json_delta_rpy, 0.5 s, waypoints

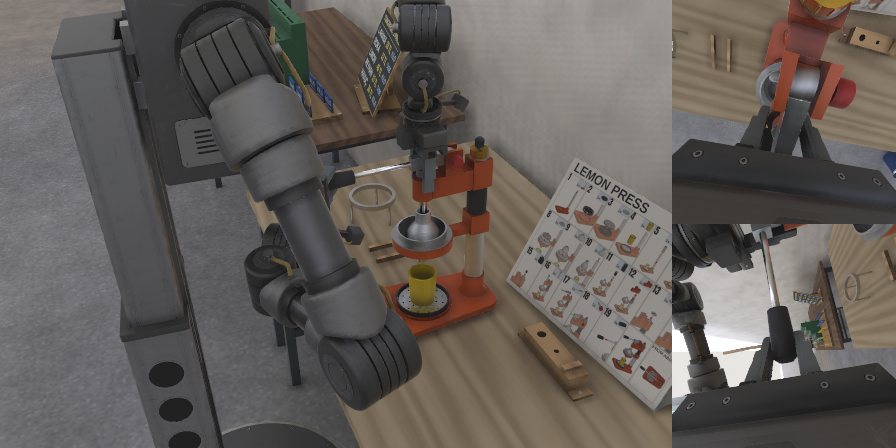R 226 4 349, 50 87 1, 1 0 -100, 28. L 404 15 312, 0 0 -100, 9 -100 0, 40. Base. Camera 24 -1080 973, 16 82 -54, 97 -23 -6

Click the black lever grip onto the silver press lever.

{"right": {"position": {"x": 7.8, "y": 0.5, "z": 0.9}, "rotation": {"roll": -0.2, "pitch": -0.5, "yaw": -0.5}, "grip": 0.00}, "left": {"position": {"x": 0.1, "y": 0.0, "z": -0.4}, "rotation": {"roll": -0.1, "pitch": 0.2, "yaw": -0.1}, "grip": 0.27}, "base": {"forward": 0.2, "left": 0.0, "turn_left": 0.0}}
